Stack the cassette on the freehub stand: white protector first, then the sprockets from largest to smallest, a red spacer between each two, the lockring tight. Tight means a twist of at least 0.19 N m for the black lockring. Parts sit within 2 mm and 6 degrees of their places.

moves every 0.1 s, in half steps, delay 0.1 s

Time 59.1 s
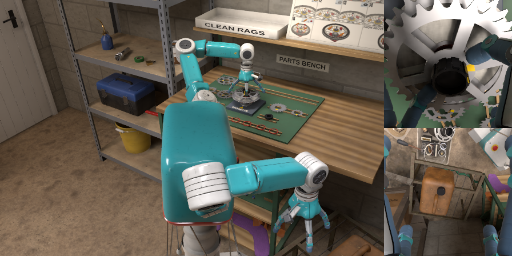C534 R564709426499600500496500600126t500427623i572500623m500572623r428500623e500639397 L553722655499600499490499401043t500531612i586500616m500474610r414500616e481663658

hold
hold
hold
Lt500498499m500503498
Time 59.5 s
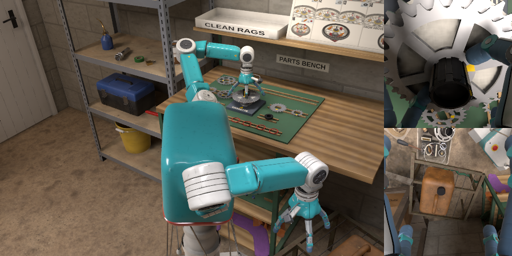C534 R564709426499600500496500600126t500427623i572500623m500572623r428500623e500639397 L553725655499600499490498401043t500531612i586500616m500474610r414500616e481663658

Lt500499500m500501500
L500496500t500501501m500498500
Lt500503503m500497500
L500492500t500504504i501500500m500495502r499500500
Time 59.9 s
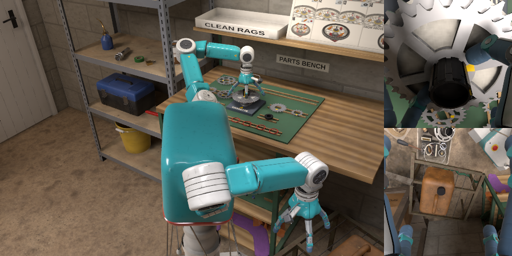C534 R564709426499600500496500600126t500427623i572500623m500572623r428500623e500639397 L553725655499600499490498401043t500531612i586500616m500474611r414500616e481663658

L500488500t500502502i504500497m500493505r496500497
L498474499t500501499i506500495m500494504r493500495
L498458499i504500497r493500495
L500446500t500500499
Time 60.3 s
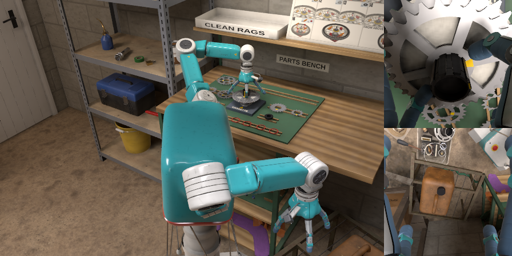C534 R564709426499600500496500600126t500427623i572500623m500572623r428500623e500639397 L553722655499600499490499401053t500534615i589500615m500468614r411500614e481663657

L499446502r497500497
L500466500i503500497r498500498
Lt500501501i503500497
Li503500497
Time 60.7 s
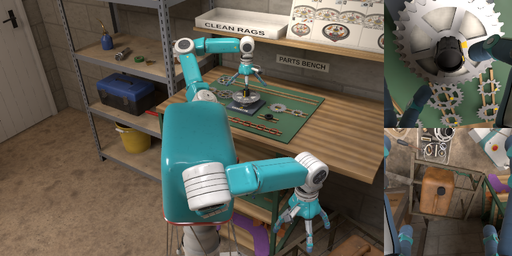C534 R564709426499600500496500600126t500427623i572500623m500572623r428500623e500639397 L553712655500600499490498401054t500534614i592500612m500466615r405500610e481662657

hold
Li504500497
hold
hold
